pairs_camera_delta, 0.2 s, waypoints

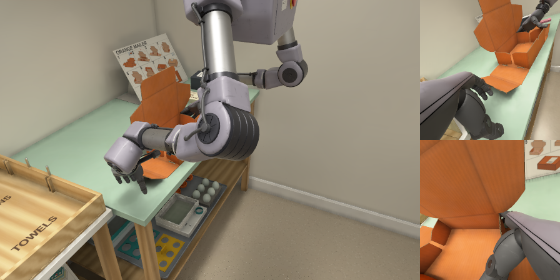R -80 -67 1299, -22 92 -32, -83 -1 56, 96, tips 15 -38 106, 29 133 104, 5 134 105, -19 133 102, -45 124 84. L -219 135 949, 18 77 62, 50 46 -73, 60, tips 15 -9 124, 24 -84 126, 5 -84 125, -14 -85 122, -36 -85 109. Base. Camera 1430, -1 -84 -53

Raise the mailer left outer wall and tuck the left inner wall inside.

R: position x=+1 y=+8 z=+0 rotation rx=+0.3 ry=-1.0 rz=+1.9 thumb thumb_x=-11 thumb_y=+10 thumb_z=+6 index index_x=+0 index_y=-2 index_z=+1 middle middle_x=+0 middle_y=+0 middle_z=+0 ring ring_x=+0 ring_y=+0 ring_z=+0 little little_x=+0 little_y=+0 little_z=-2 | L: position x=+2 y=+26 z=+35 rotation rx=+1.4 ry=+1.3 rz=+0.3 grip=+1 thumb thumb_x=+0 thumb_y=+1 thumb_z=+0 index index_x=+0 index_y=+0 index_z=+0 middle middle_x=+0 middle_y=+1 middle_z=+0 ring ring_x=-1 ring_y=-1 ring_z=+0 little little_x=+0 little_y=+0 little_z=+0 | base forward=+0 left=+0 turn_left=+0.0
